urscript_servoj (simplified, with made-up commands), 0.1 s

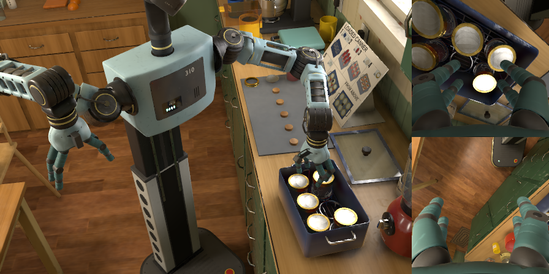R joints 41 134 -13 119 -44 101 102, 264 -394 1410, 0 0 -100, 0 100 0, 112, tips 19 -66 131, 19 66 131, -19 66 131, -19 -66 131. L joints 59 53 -67 105 -109 92 -136, 462 230 1085, 0 0 -100, -100 6 0, 61, tips 19 38 131, 19 -39 131, -19 -38 131, -19 38 131. Torso joints 905. Base. Camera 1028 -590 2081, -61 45 -65, 64 76 -8
right: servoj([0.7097, 2.3378, -0.2284, 2.0736, -0.7638, 1.7665, 1.7849])
right: rq_move(0)
right: set_thumb([0.019, -0.066, 0.131])
right: set_index([0.019, 0.066, 0.131])
right: set_middle([-0.019, 0.066, 0.131])
right: set_ring([-0.019, -0.066, 0.131])
left: servoj([1.0230, 0.9198, -1.1689, 1.8250, -1.8942, 1.5988, -2.3651])
left: rq_move(115)
left: set_thumb([0.019, 0.038, 0.131])
left: set_index([0.019, -0.039, 0.131])
left: set_middle([-0.019, -0.038, 0.131])
left: set_ring([-0.019, 0.038, 0.131])
set_torso([0.905])
set_base([0.000, 0.000, 0.0000])

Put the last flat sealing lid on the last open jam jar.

right: servoj([0.7148, 2.3401, -0.2281, 2.0773, -0.7612, 1.7677, 1.7865])
left: servoj([1.0216, 0.9246, -1.1682, 1.8303, -1.8935, 1.5977, -2.3644])
set_base([-0.002, 0.002, 0.0000])
